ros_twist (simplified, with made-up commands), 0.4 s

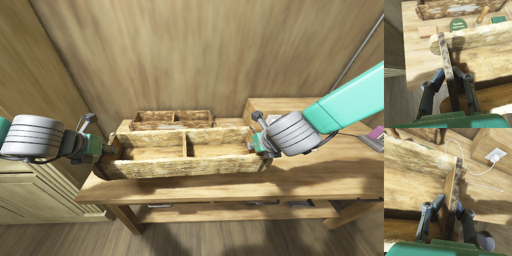R 463 -251 343, 58 -13 -80, -1 -99 15, 16. L 462 264 342, 54 -13 -83, -1 -99 15, 15. Base. Head -3 39. Camera 132 -3 709, 77 -4 -63, -5 -100 0

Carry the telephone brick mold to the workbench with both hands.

right_twist: {linear: {x: 0.080, y: -0.012, z: -0.032}, angular: {x: 0.00, y: 0.00, z: -0.01}}
right_gripper: {position: 0.000}
left_twist: {linear: {x: 0.084, y: -0.012, z: -0.033}, angular: {x: 0.00, y: 0.02, z: 0.00}}
left_gripper: {position: 0.000}
cmd_vel: {linear: {x: 0.000, y: 0.000}, angular: {z: 0.000}}
head: {pan: 0.00, tilt: 0.00}
